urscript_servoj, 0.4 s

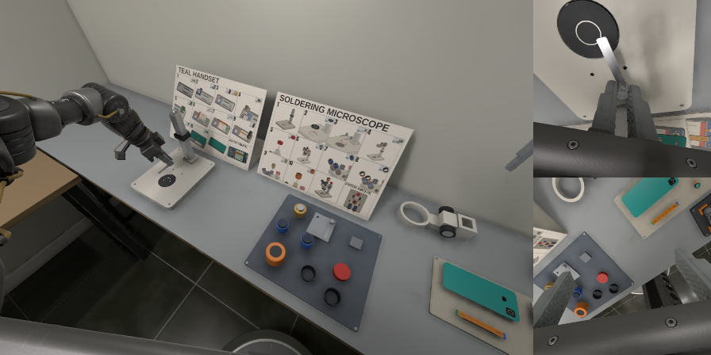R joints 159 51 -138 121 -82 38 -165, 391 -409 1170, 0 0 -100, -77 -64 0, 110. L joints 90 43 -115 57 -51 25 59, 660 432 866, 21 -28 -94, 81 59 0, 12. Torso joints 734. Base. Head 7 48. Camera 129 10 1428, 66 8 -75, 12 -99 0
servoj([2.7689, 0.8983, -2.4065, 2.1078, -1.4362, 0.6563, -2.8881]) # right
rq_move(0) # right
servoj([1.5788, 0.7424, -2.0148, 0.9960, -0.8878, 0.4320, 1.0330]) # left
rq_move(226) # left
set_torso([0.734])
set_base([0.000, 0.000, 0.0000])
set_head([0.1196, 0.8461])

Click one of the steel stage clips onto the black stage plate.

servoj([1.5739, 0.7420, -2.0150, 0.9909, -0.8841, 0.4317, 1.0317]) # left
rq_move(255) # left
set_base([0.000, 0.000, 0.0001])
